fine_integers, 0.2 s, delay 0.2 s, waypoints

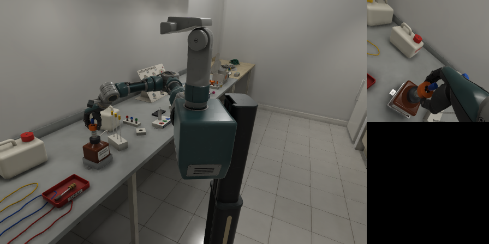R 476 -392 210, 0 0 -100, 86 -51 0, 32, tips 14 22 124, 24 72 125, 6 67 125, -10 43 56, -22 42 51. Base. Camera 179 655 745, -12 -89 -43, -99 11 5
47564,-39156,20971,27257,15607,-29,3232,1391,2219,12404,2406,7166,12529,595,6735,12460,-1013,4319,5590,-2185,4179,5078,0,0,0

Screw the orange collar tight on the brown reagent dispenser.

47621,-38856,21114,31023,4386,1,1741,1980,4818,11606,2222,5651,12130,544,5711,12033,-1025,4346,5572,-2112,4097,5146,55,17,5
